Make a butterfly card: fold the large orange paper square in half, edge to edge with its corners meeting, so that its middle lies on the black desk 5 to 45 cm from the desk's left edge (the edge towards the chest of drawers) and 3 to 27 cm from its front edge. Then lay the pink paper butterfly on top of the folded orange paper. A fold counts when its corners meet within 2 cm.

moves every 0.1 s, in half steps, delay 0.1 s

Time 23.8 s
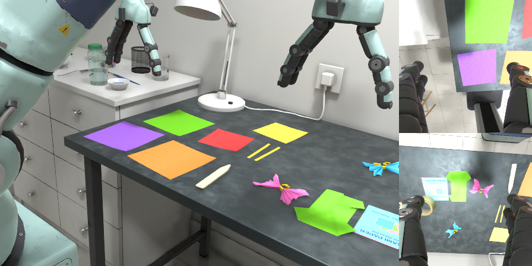C522 R563548425500600500423500563152t500408677i515590678m485590678e501469362 L456567534500600500578500437152t500592677i515409678m485409678e396478471

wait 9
R498500502500502500500 L500500498500502500500
R487506510500516500500t500504500i500497500m500497500 L502506484502510500500
R474514519500530500500t500507500i500493500m500493500 L504514469502518500500
R469516524500536500500t500510500i500490500m500490500 L505518463502522500500
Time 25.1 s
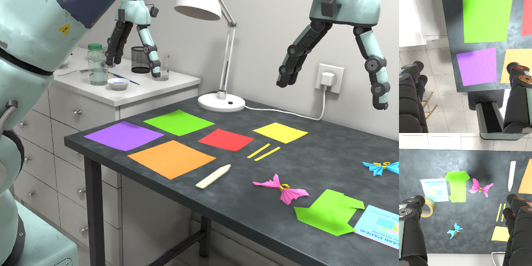C522 R561549427500600500430500571152t500412677i515586679m485586679e500468362 L457568531500600501573500432152t500592677i515409678m485409678e395476470

R469516524500536500500t500510500i500490500m500490500 L505518463502522500500
R469516524500536500500t500509499i500490499m500490499 L505518463504522499500
R469516524500538500500t500507499i500490499m500490499 L505518461504522501500
R467516524500538500500t500506500i500490500m500490500 L505516461502522502500
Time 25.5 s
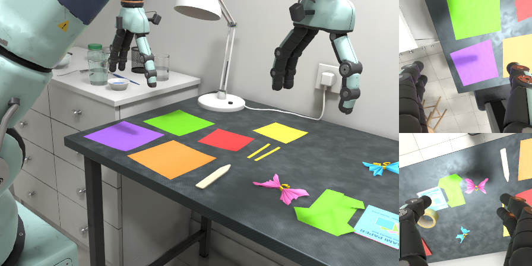C522 R554552432500600500452500587126t500424676i515573678m485573678e498467365 L458572523500600503561503421152t500592677i515409678m485409678e394473466

R469518524500536500500t500506500i500490500m500490500 L505516463502522500500
R469516524500536500500t500507500i500489500m500489500 L505518463502522500500
R469516526502536500500t500508500i500488500m500488500 L505518461502522500500
R469516526502538500500t500508500i500488500m500488500 L505518461502522500500
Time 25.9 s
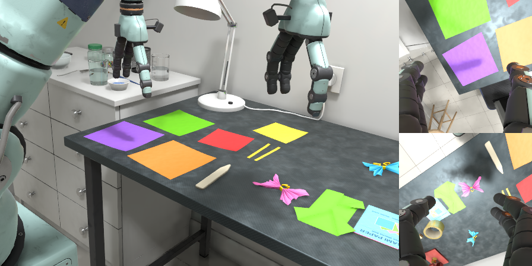C522 R548556437500600500477500597105t500432677i515560678m485560678e496467368 L459576515501600505548504412152t500592677i515409678m485409678e393470464

R469518524500538500500t500508500i500495500m500495500 L503518461502522500500
R469516524500536500500t500508500i500495500m500495500 L503518461502522502500
R469518524500536500500t500509500i500497500m500497500 L505518463502522502500
R469516524500536500500t500498500i500499500m500499500 L507516461502522500500
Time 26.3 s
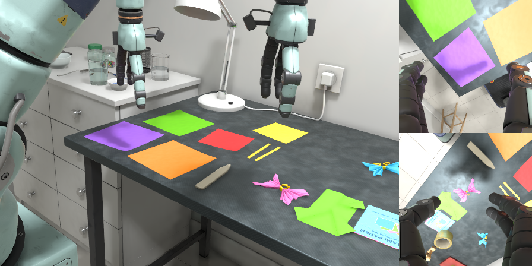C522 R541560442500600500504500600088t500442677i515552678m485552678e494466371 L460580507501600507533506406152t500592677i515409678m485409678e393468461

R469516524500536500500t500504500i500494500m500494500 L505516461502522500500
R469516524500538500500t500499500i500499500m500499500 L503518463504522499500
R469516526502538500500t500505500 L505518463504522499500
R469516526502538500500t500503500i500499500m500499500 L505518461502522500500
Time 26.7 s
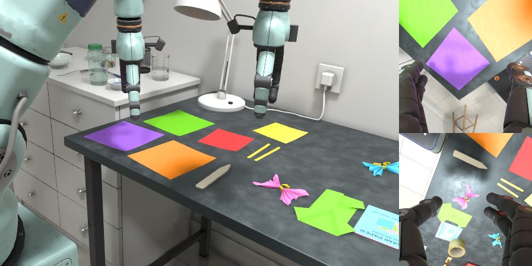C522 R535563448500600500531500595084t500444677i515550678m485550678e491466375 L461584499503600509517508402152t500592677i515409678m485409678e392467459

R469516524500536500500t500511499i500492499m500492499 L505518461502522500500
R467516524500536500500t500501500i500501500m500501500 L505518463502522500500
R469516524500536500500t500501500 L505516463502524502500
R469516524500536500500t500498500 L503516463502524502500
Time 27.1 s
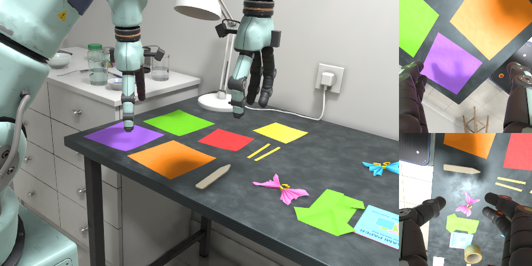C522 R528567453500600500555500584078t500449677i515549678m485549678e488467380 L462587491504599510501510400152t500592677i515409678m485409678e393466457

R469518524500538500500i500502500m500502500 L505518461502522500500
R469516524502538500500 L505518461502522500500
R469516524502536500500 L505518463502522500500
R469516524500536500500 L505518463502522500500
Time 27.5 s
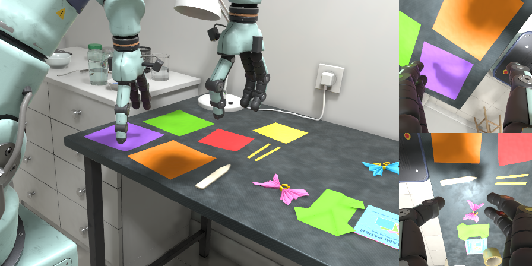C522 R522570458500600500575500566080t500448676i515550678m485550678e485467384 L463591483505599511484512402152t500592677i515409678m485409678e394465455

R469518526500536500500 L503518463502522500500
R469516526500538500500 L503518463504522499500
R467516524500538500500 L505518461504522499500
R469516524500536500500 L505518461502522500500
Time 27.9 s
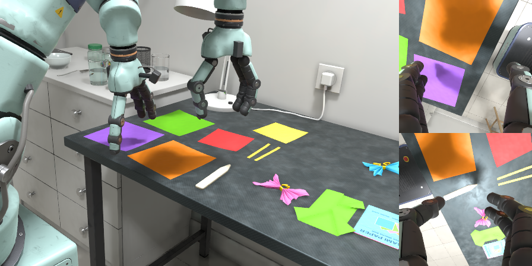C522 R515574463500600500590500543080t500448676i515550678m485550678e481468390 L464595475507599512469514406152t500592677i515409678m485409678e396465453

R469518524502536500500 L505516463502522500500
R469516524502536500500 L505518463502522502500
R469516524500538500500 L505518461502522502500
R469516526500538500500 L505518461502522500500
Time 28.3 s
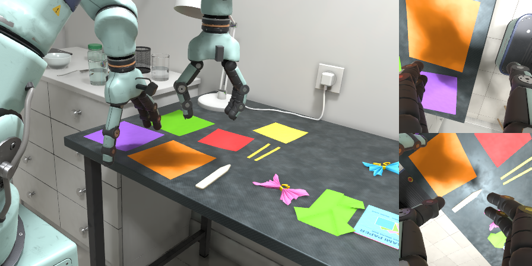C522 R509577469500600500599500517080t500448676i515550678m485550678e476470395 L465599467509599513454515413152t500592677i515409678m485409678e399465450

R469516526500536500500 L503518463502522500500
R469516524502536500500 L503518463502522500500
R469516524502536500500 L505518463502522500500
R469518524500536500500 L505518461502522500500
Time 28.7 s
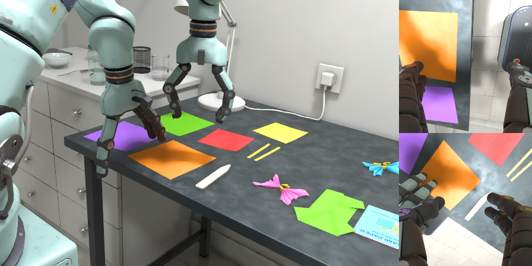C522 R502581474500600500600500490080t500448676i515550678m485550678e471472400 L466603460511599513440517422152t500592677i515409678m485409678e402466447

R469516524500536500500 L503516463504522499500
R469516524500538500500 L503510477502514500500
R469516524500538500500
R469518526500538500500
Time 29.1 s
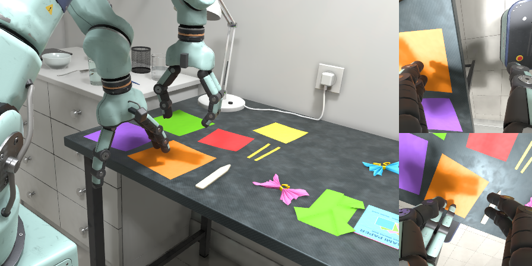C522 R496585479500600500593500463080t500448676i515550678m485550678e466474406 L467605455512598513432518429152t500592677i515409678m485409678e404466445

R471516524502534500500
R482510514502520500500
R493502505500508500500
hold
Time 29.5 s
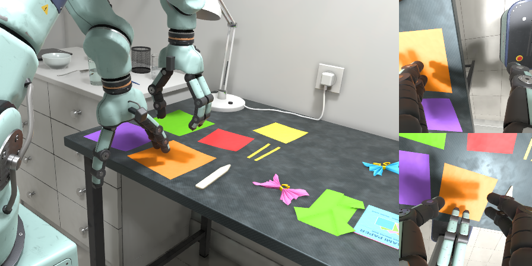C522 R492587483500600500586500449080t500448676i515550678m485550678e462476409 L467605455512598513433518428152t500592677i515409678m485409678e404466445

hold
R500508500 L498526500
R500518500 L496552499
R500524500 L498554498
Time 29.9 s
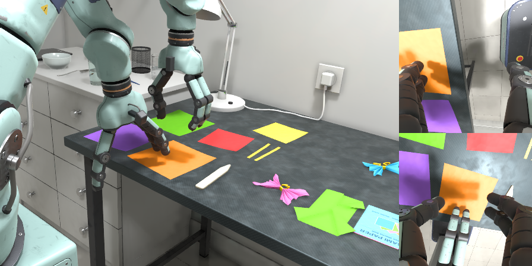C522 R492588483500600500586500449080t500448676i515550678m485550678e462477410 L467610455512598513432518428152t500592677i515409678m485409678e408469444

R500524500 L498536496e526518497
R498522500 L492518487500498500500e513506490
R500524500 L485514476498496502500e508500483
R502524500 L477510459499494504500i500506503m500506503e505494473
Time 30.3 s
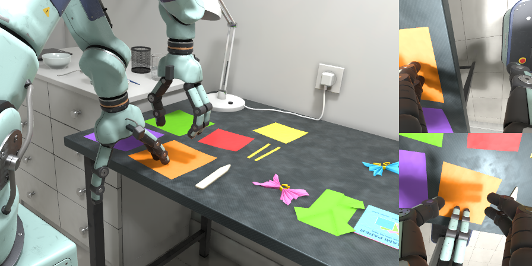C522 R492594483500600500586500449080t500448676i515550678m485550678e463479412 L466614453514598515434520428152t500592677i515403675m485403675e411469440

R500524500 L467506448497492504500i500509504m500509504e504490467
R500524500 L469506449497492504500i500510504m500510504e502492471
R500524500 L475504461497494504500i500511504m500511504e500494482
R500524500 L483490474i500511504m500511504
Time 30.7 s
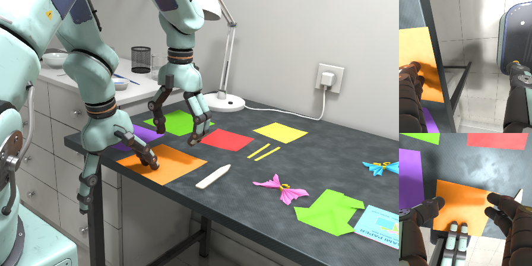C522 R492599482500600500586500449080t500448676i515550678m485550678e463481414 L461614443513598516438521424152t500592677i515406676m485406676e412466430

R500524500 L484476482i500510504m500511504
R500526500 L469480466i500505502m500505502
R500528500 L452494442i500497499m500497499
R500526498 L456518441i500495498m500495498
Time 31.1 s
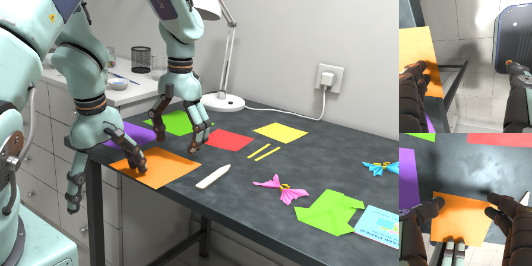C522 R492604483500600500586500449080t500448676i515550678m485550678e464484416 L454611436512598514438518424152t500592677i515415680m485415680e407463426

R500524500 L471538461i500495498m500495498
R500520502 L488552487m500497499
R500516500 L500552502
R500510500 L503532506
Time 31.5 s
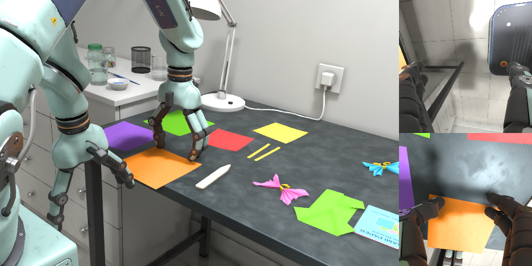C522 R492608483500600500586500449080t500448676i515550678m485550678e464486417 L451620431511598514438518424152t500592677i515410678m485410678e416467415

R500508500 L500512502
R498510500
hold
Rt500499501
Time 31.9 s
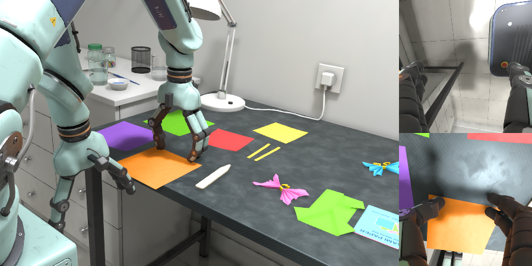C522 R492608483501600500586499449080t500449676i515551678m485551678e464486417 L451622432511598514438518424152t500592677i515410678m485409678e417469414

hold
hold
Ri500499501m500499501 L509492509
Rt500498500 L514482516
R500510500 L514462516
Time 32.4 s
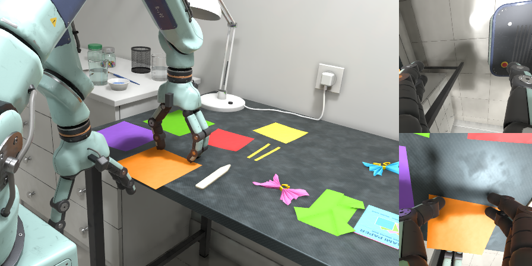C522 R492608483500600500586500449080t500449677i515551678m485551678e464486417 L452621432511598514438518424152t500592677i515410678m485410678e416468418

Rt500498500 L510444513
L512430517
Rt500498500 L519428524
L526434533
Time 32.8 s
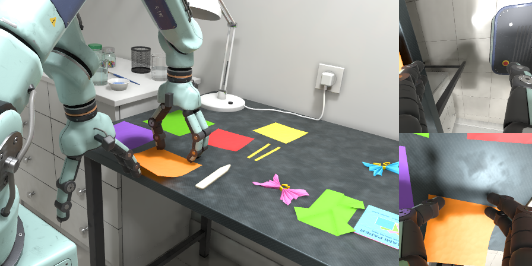C522 R492608483501600500586499448080t500448677i515550678m485550678e464486417 L454609436512598514438518424152t500592677i515410678m485410678e404461429

L531446538
L534460544
L536474546
L536492544
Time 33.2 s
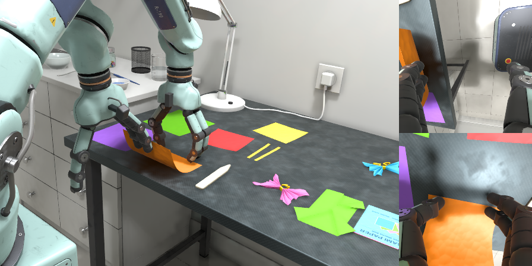C522 R492608483501600500586499448080t500448677i515550678m485550678e464486417 L461598444511598514438518424152t500592677i515410678m485410678e398460438

L533506540e516520532
L529520537e524524527
L524530529
Ri500501499m500501500 L519534522
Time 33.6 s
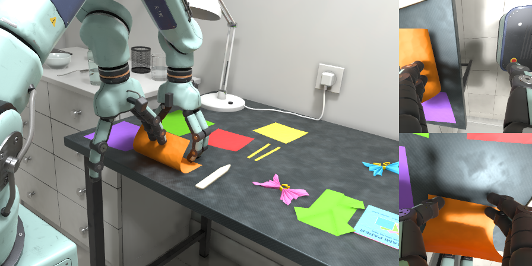C522 R492608483501600500586499448080t500448676i515550678m485550678e464486417 L467600452511598514438518424152t500592677i515410678m485410678e403465443

R500508500 L514532516
R500498500i500501500 L507520511
R503484506
R515474520 L505498507
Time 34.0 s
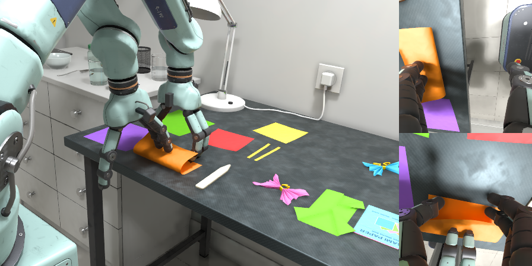C522 R492608483500600499586499449082t500447677i515551678m485551678e464485417 L470605455511598514438518424152t500592677i515410678m485410678e406468444

R524470531t500501500i500499500 L509498511
R521484524
R509494509 L502502504
hold
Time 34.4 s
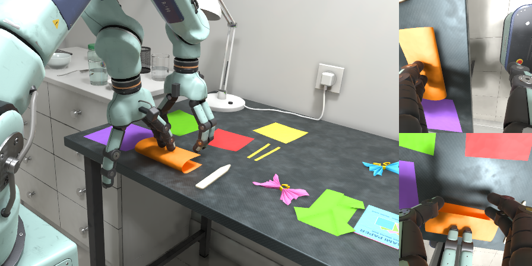C522 R496604487500600499586500449081t500447677i515551678m485551678e466487418 L471605457511598514438518424152t500592677i515410678m485410678e407468445

L500500500
hold
R495502495 L502504502
R486502482 L505510505
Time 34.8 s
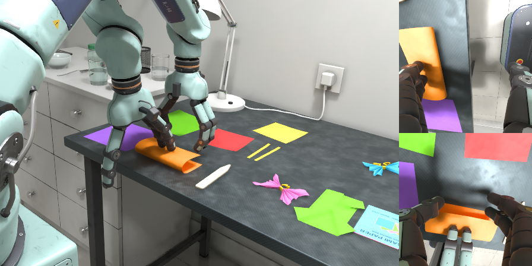C522 R496603487500600500586500449081t500448677i515551678m485551678e465487418 L471605457511598514438518424152t500592677i515410678m485410678e407468445

R483504476 L507518507
R485504478 L505526507
R490508485 L502524504
R493512493 L500514502
